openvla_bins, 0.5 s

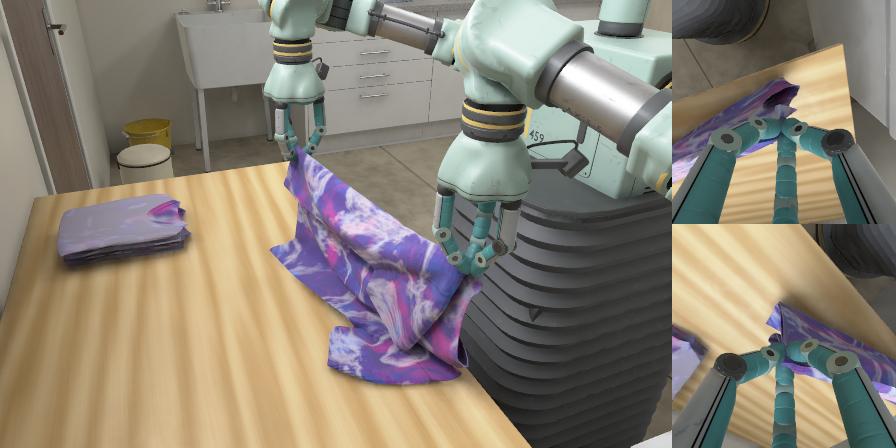R -66 -122 887, 0 88 48, 53 41 -74, 1, tips 0 -5 147, 8 5 146, -9 6 146. L 152 40 590, 1 87 49, 53 41 -74, 0, tips 0 6 148, 8 -7 147, -7 -1 146. Base. Camera 509, 0 -87 -49

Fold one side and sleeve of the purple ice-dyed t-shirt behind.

128 129 128 128 128 128 42 128 128 128 128 128 128 128 128 128 128 127 128 128 128 128 44 128 128 128 128 128 128 128 128 128 128 128 128
